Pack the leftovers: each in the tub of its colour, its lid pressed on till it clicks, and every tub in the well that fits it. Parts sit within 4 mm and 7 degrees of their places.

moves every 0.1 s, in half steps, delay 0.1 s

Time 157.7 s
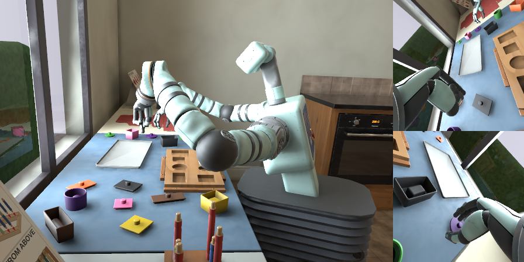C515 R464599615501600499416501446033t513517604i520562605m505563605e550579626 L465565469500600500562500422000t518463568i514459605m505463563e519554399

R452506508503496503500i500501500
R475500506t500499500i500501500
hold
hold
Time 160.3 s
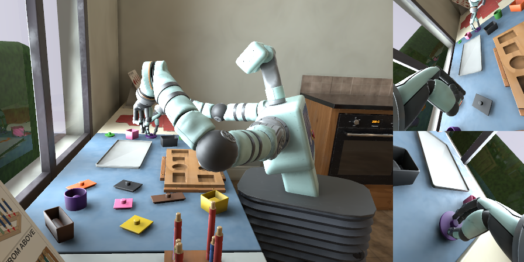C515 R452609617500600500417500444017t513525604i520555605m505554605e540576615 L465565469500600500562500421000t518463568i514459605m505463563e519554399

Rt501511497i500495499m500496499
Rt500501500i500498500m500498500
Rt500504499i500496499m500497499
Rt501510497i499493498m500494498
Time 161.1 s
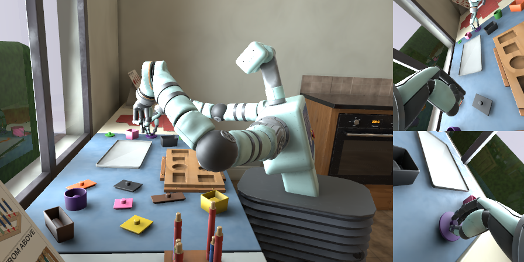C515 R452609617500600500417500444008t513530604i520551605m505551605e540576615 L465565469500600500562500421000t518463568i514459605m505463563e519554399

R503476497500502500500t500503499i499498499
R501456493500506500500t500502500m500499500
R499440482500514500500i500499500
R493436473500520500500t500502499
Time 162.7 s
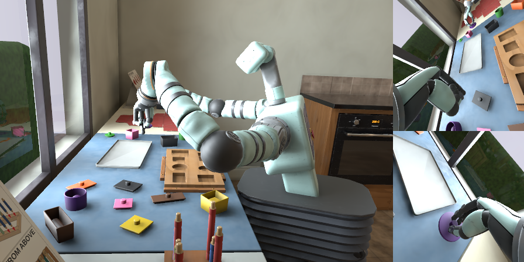C515 R446593605500600499410499456011t513528605i520552606m505552605e536571613 L467564464500600500565500424000t518463568i514459605m505463563e521554396

B499511548
B499513557
B499515564
B499516569
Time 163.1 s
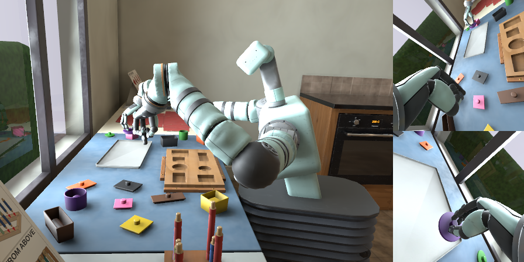C515 R430593573500600500418500442011t513528605i520552606m505552605e520571597 L473565436500600500576500435000t518463568i514459605m505463563e536555380

B498517573
B498517576
B498517576
B498517575
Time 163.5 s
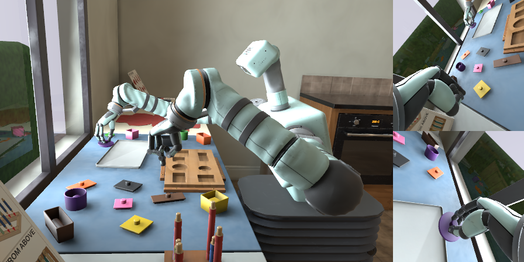C515 R418593522500600500434500425011t513528605i520552606m505552605e500571568 L491565399500600500589500454000t518463568i514459605m505463563e565555360

B499517572
B499516568
B499514562
B499512554
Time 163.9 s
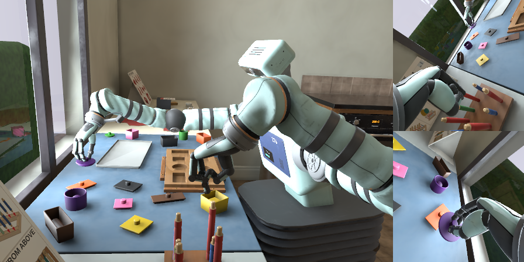C515 R417593473500600500452500413011t513528605i520552606m505552605e487571535 L515565369500600500597500474000t518463568i514459605m505463563e596555346

B499510545
B499508535
B500506523
B500503512
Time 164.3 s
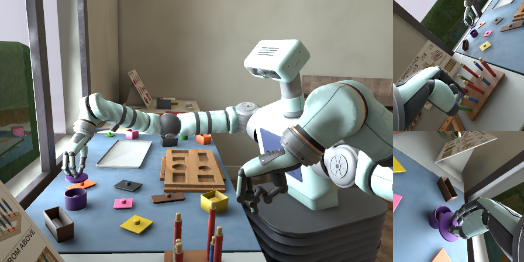C515 R422593445500600500463500407011t513528605i520552606m505552605e483571513 L532565354500600500599500487000t518463568i514459605m505463563e618554342

hold
hold
hold
hold
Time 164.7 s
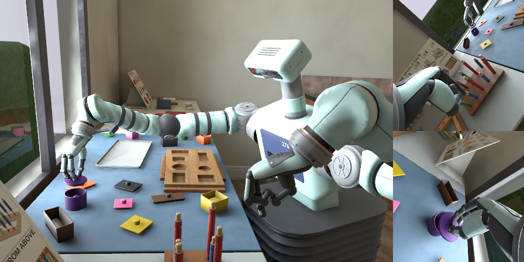C515 R422593443500600499464500407011t513528605i520552606m505552605e483571509 L534564353500600500599500488000t518463568i514459605m505463563e621554341

hold
hold
hold
hold
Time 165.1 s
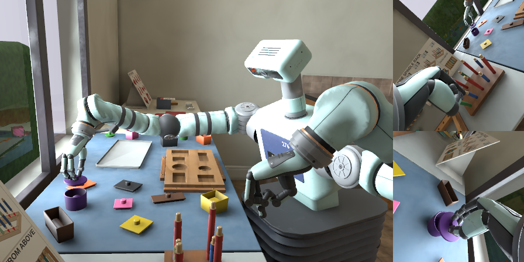C515 R422593443500600500464500407011t513528605i520552606m505552605e483571509 L534565353500600500599500488000t518463568i514459605m505463563e621555341

R506506489508500500500
R508514475516500501500
R508516480516500501500
R506516494510500501500
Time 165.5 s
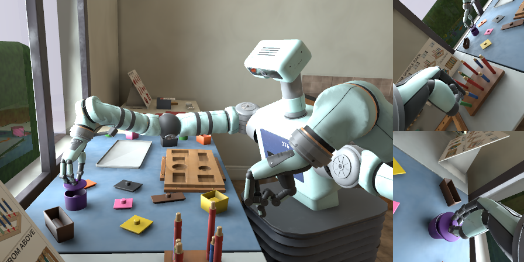C515 R423595439500600507464507407011t513528605i520552606m505552605e484569505 L534565353500600500599500488000t518463568i514459605m505463563e621554341

R504512501504500501500
R501510504
R503506497
R504502493497500500500
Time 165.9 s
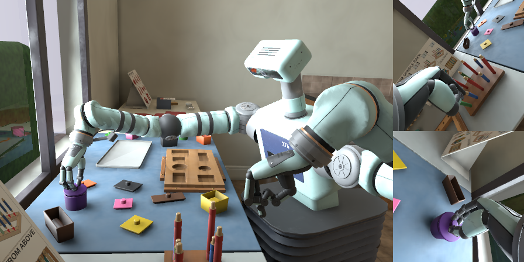C515 R423599439499599511464510407011t513528605i520552606m505552605e484569502 L534565353500600500599500488000t518463568i514459605m505463563e621554341

R504500499489500500500
R503504508479500499500
R503504511484500499500
R501502510
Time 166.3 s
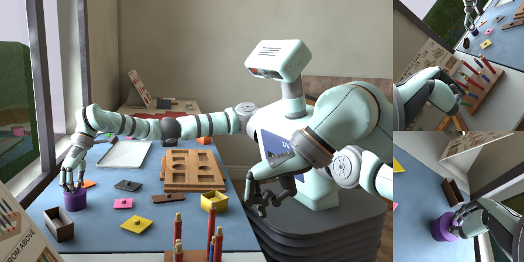C515 R423600438500600501464501407011t513528605i520552606m505552605e484572505 L534565353500600500599500488000t518463568i514459605m505463563e621554341

Rt500502499
hold
hold
hold
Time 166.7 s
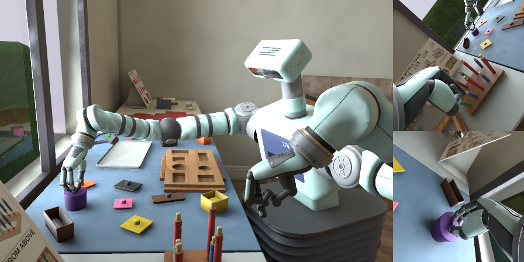C515 R423600438500600500464500407011t513528604i520552606m505552605e484574506 L534565353500600500599500488000t518463568i514459605m505463563e621554341

hold
R503504503t500503499
R503508503i499498499m500499500
R504512504500500500500
R501514504
R501518504
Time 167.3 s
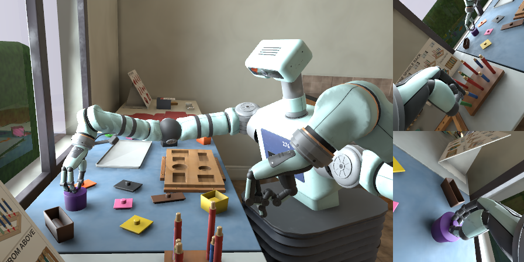C515 R423600438499600500464499407011t513529604i520552605m505552605e484574507 L534565353500600500599500488000t518463568i514459605m505463563e621554341

R501522504
hold
R499518504
R500508503
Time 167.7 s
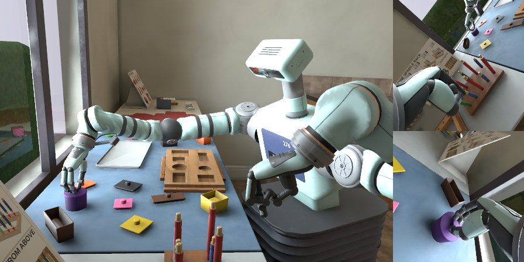C515 R424600438499600499464499407010t512529604i519552605m505552605e484574507 L535565353500600500599500488000t518463568i514459605m505463563e621554341

R501498504
R501496504
Rt500502500
Ri500499500m500499500
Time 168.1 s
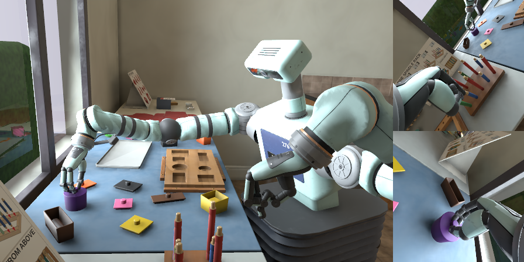C515 R423600438500600500464500407010t513528604i520551605m505552605e484574506 L534565353500600500599500488000t518463568i514459605m505463563e621554341

hold
hold
R504478504
R508458508
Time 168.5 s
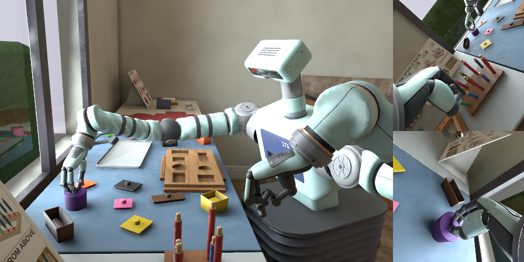C515 R423600438500600500464500407011t513528604i520552605m505552605e484574507 L534565353500600500599500488000t518463568i514459605m505463563e621554341

R523456523
R538462538
R554476557
R569490569
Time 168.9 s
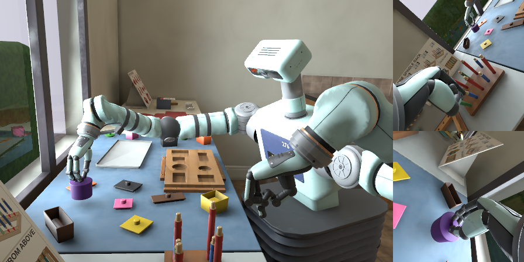C515 R428592443499600500464500407011t513528604i520552605m505552605e483574513 L534565353500600500599500488000t518463568i514459605m505463563e621554341

R582498579
R589498586500498497500
R591496588
R591496588
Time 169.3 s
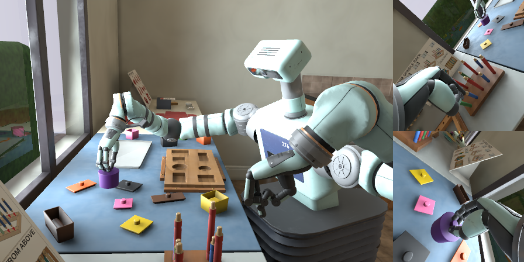C515 R445591459498600500464499407011t513528604i520552605m505552605e485581537 L534565353500600500599500488000t518463568i514459605m505463563e621555341

R591498588
R591498588
R591496588
R589496586500498497500e568480596
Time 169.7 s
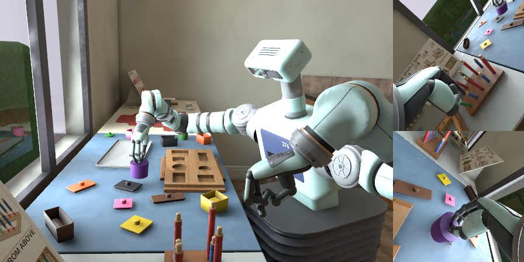C515 R464591478499600500464499407011t513528604i520552605m505552605e495579562 L534565353500600500599500488000t518463568i514459605m505463563e621554341

R589496586e578484589
R586498583e583490578
R576498574e578504561
R564496561e565520542
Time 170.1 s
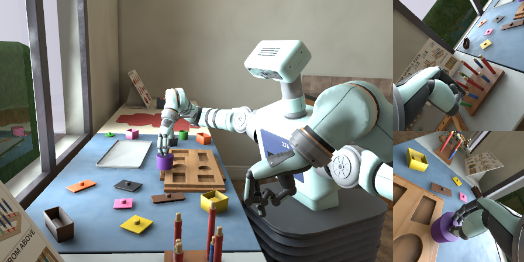C515 R484591497499600499465499406011t513528604i520552605m505552605e512576583 L534565353500600500599500488000t518463568i514459605m505463563e621554341

R548498545
R534498534
R518498518
hold
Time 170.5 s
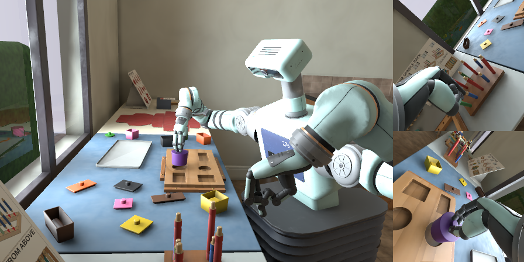C515 R495591507499600499465499406011t513528604i520552605m505552605e524581590 L534565353500600500599500488000t518463568i514459605m505463563e621554341

hold
R501496501
hold
R500500500503500497500
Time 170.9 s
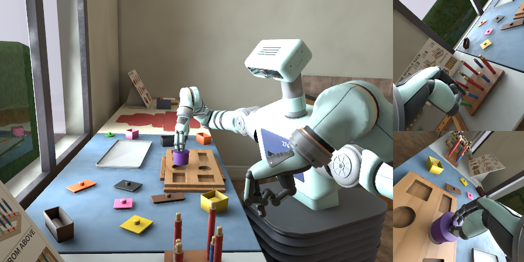C515 R495591507500600500465500406011t513528604i520552605m505552605e525581590 L534565353500600500599500488000t518463568i514459605m505463563e621554341

R497506497510498493500
R496510496511500492500
R497510497507500493500
R500510500503500497500
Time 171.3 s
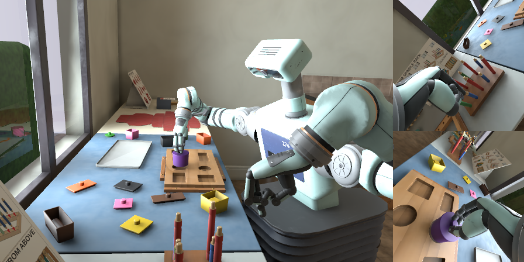C515 R494592507504600505466507406011t513528604i520552605m505552605e523576590 L534565353500600500599500488000t518463568i514459605m505463563e621554341

R501510501
R500506500
R497502497
R499502499497500503500
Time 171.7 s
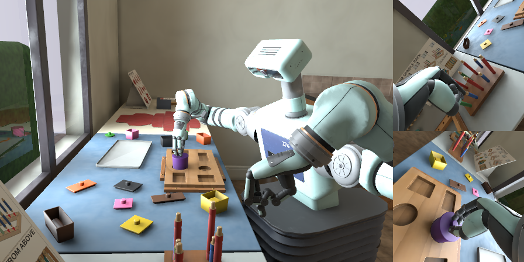C515 R494595507506600507466508406011t513528604i520552605m505552605e522576590 L534565354500600500599500488000t518463568i514459605m505463563e621554341

R504504504490500510500
R508508508489500511500
R508512508
R506510506499500501500
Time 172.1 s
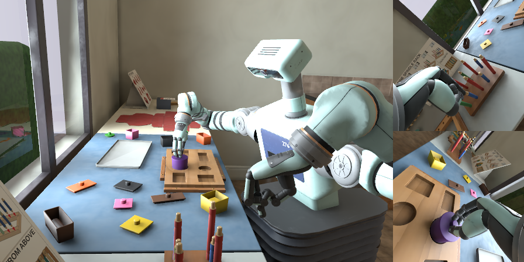C515 R494597507501600501466501406011t513528604i520552605m505552605e526583590 L534565353500600500599500488000t518463568i514459605m505463563e621554341

hold
hold
hold
hold
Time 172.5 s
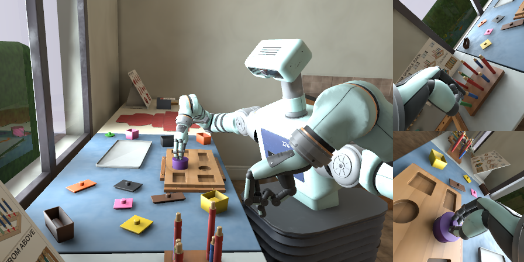C515 R495598507500600501466501406011t513528604i520552605m505552605e527585590 L534565353500600500599500488000t518463568i514459605m505463563e621554341

hold
R501498499
hold
R500498500
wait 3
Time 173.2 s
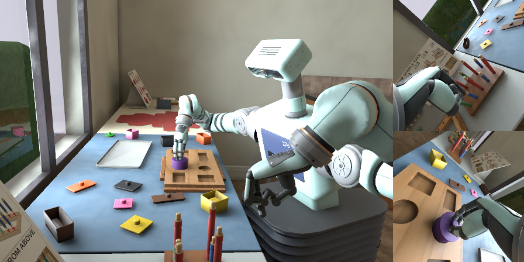C515 R494598507500600501466501406012t513528604i520552605m505552605e527585590 L534565353500600500599500488000t518463568i514459605m505463563e621554341

Rt500501500i500499500
Rt500499500i500501500m500501500
Rt500498500i500502500m500502500
Rt500498500i500503500m500503500
Rt500497500i500503500m500503500
Rt500495500i500506500m500505500
Rt500495500
Ri500505500
Rm500501500
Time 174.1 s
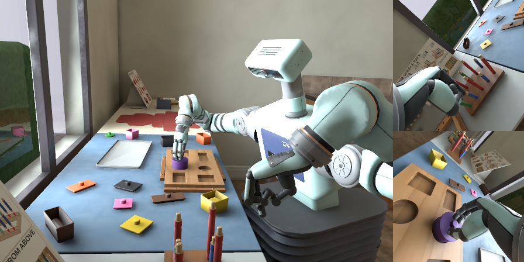C515 R494598507500600501466501406021t512523604i520557605m505557605e527585590 L534565353500600500599500488000t518463568i514459605m505463563e621554341

Ri500502500
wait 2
R500476497t500496500i500504500m500504500e486488497
R497458492t500495500i500505500
R487460476500504500500i500502500
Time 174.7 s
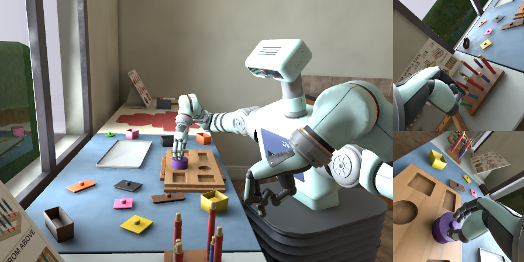C515 R494597507500600501466501406026t512521604i520561605m505559605e525584590 L534565354500600500599500488000t518463568i514459605m505463563e621554341

R476474456500506500500i500499500
R463492432499508501500e434446462
R450506414497510500500e418470441
R442514402497512500500e407508415
